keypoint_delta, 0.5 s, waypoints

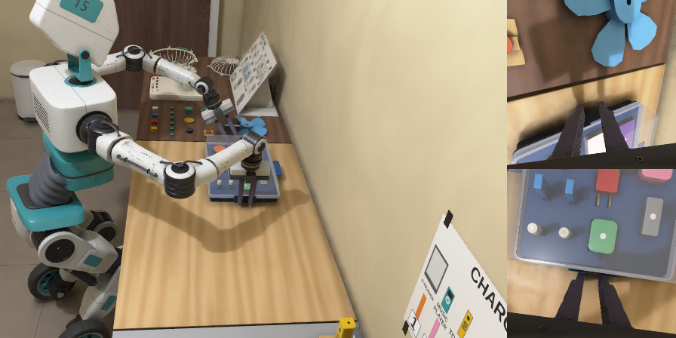R 77 1067 1430, -1 99 13, 99 0 12, 24. L 25 1063 1826, 52 84 -14, 85 -48 22, 26. Base. Camera 1091, 5 55 84, 100 -10 0

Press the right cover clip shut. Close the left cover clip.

R502467488500499500500500501 L498468511505498500497502498 B500500500
